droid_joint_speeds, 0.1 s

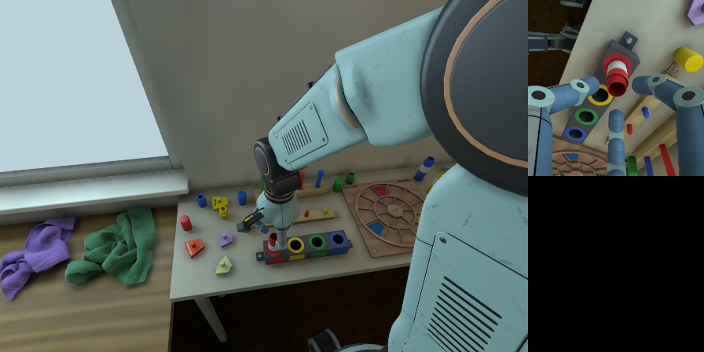R joints 1 1 132 0 38 19, 308 -2 114, -1 0 -100, 94 -33 -1, 39, tips 0 -28 146, 24 13 146, -24 14 147. Torso joints 234. Base. Camera 44 173 661, 59 -32 -74, -47 -88 0

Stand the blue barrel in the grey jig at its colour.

[0.60, -0.13, -0.13, 0.13, 0.26, -0.56, 0.71, 0.000, 0.000, 0.000, 0.000, 0.000, 0.000, 0.000, 0.000, 0.000, 0.000, 0.000, 0.000, 0.00]
